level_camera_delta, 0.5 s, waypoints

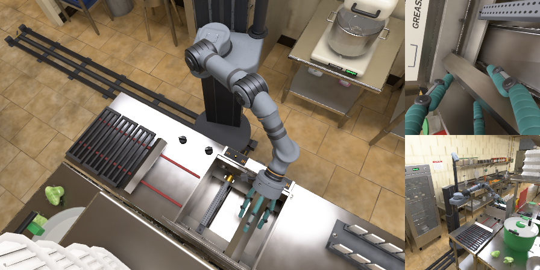R 87 1042 152, -41 63 -66, -57 39 72, 75. Base. Camera 2072, -7 89 44, 100 8 0

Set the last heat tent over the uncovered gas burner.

R498453541 B500500500
